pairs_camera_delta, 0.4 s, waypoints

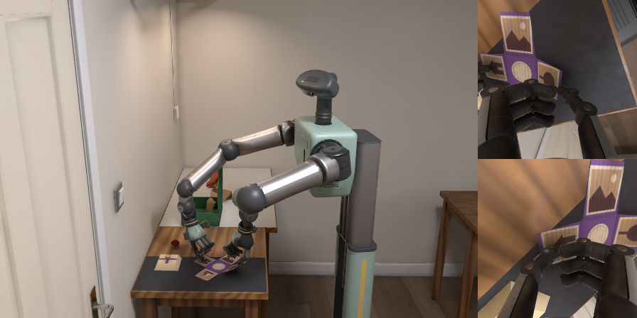R -162 426 2104, 28 96 10, 75 -15 -64, 0, tips 0 1 145, 23 11 108, 0 12 109, -23 11 108. L -1 417 1976, -17 89 43, 78 38 -49, 1, tips 0 8 149, 23 -11 108, 0 -11 108, -23 -11 108. Base. Camera 1073, 0 -95 -31

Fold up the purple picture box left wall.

R: position x=+2 y=+4 z=+1 rotation rx=+0.1 ry=+0.0 rz=-0.2 grip=+2 thumb thumb_x=+0 thumb_y=-9 thumb_z=+4 index index_x=+0 index_y=+0 index_z=+0 middle middle_x=+0 middle_y=+0 middle_z=+0 ring ring_x=+0 ring_y=+0 ring_z=+0 | L: position x=-30 y=-24 z=+14 rotation rx=+5.9 ry=-2.4 rz=+7.6 grip=-1 thumb thumb_x=+0 thumb_y=-11 thumb_z=-5 index index_x=+0 index_y=+0 index_z=+1 middle middle_x=+0 middle_y=-1 middle_z=+0 ring ring_x=+0 ring_y=+0 ring_z=+1 | base forward=+0 left=+0 turn_left=+0.0
